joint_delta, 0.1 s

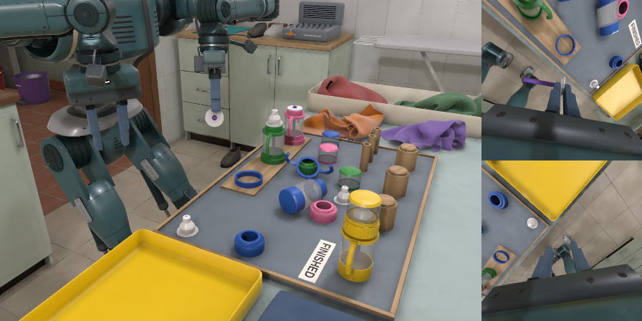R joints 121 79 -115 113 -82 93 -113, 380 -384 1016, 0 0 -100, -56 -83 0, 34. L joints 92 9 -88 99 -95 80 122, 405 -83 992, 13 -21 -97, 51 -83 25, 7. Torso joints 398. Base. Camera 889 -852 1291, -43 79 -43, 88 48 0

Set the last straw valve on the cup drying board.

R498499499497500498497500 L499498500496501500498493 B513487500
